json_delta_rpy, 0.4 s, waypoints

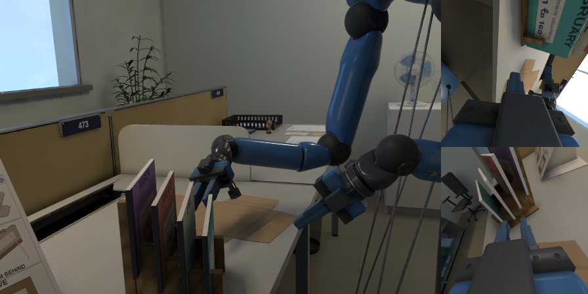R 560 38 864, 33 87 -36, 86 -44 -26, 27. L 360 168 857, 69 -33 -64, 58 -29 77, 0. Base. Camera 563 948 1176, -6 -98 -20, -100 7 -4

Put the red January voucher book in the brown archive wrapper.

{"right": {"position": {"x": 41.1, "y": 25.8, "z": 26.6}, "rotation": {"roll": 11.5, "pitch": -18.3, "yaw": 14.1}}, "left": {"position": {"x": 0.1, "y": 0.0, "z": -0.2}}, "base": {"forward": 0.0, "left": 0.1, "turn_left": 0.0}}
